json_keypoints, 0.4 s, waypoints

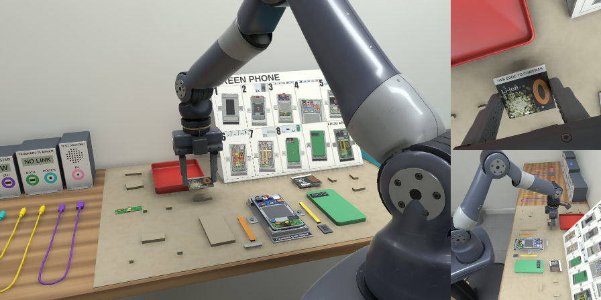R 579 -11 56, 0 0 -100, -47 -89 0, 59. Base. Camera -87 488 427, 71 -62 -34, -67 -74 -3
{"arm": {"points": [579.2, -11.7, 175.6, 597.1, 23.7, 55.6, 560.3, -46.4, 55.6]}, "base": [0.0, 0.0, 0.000]}

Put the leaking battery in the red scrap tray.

{"arm": {"points": [666.7, -18.5, 169.6, 684.4, 16.2, 49.8, 649.3, -52.1, 49.4]}, "base": [0.5, 0.5, 0.000]}
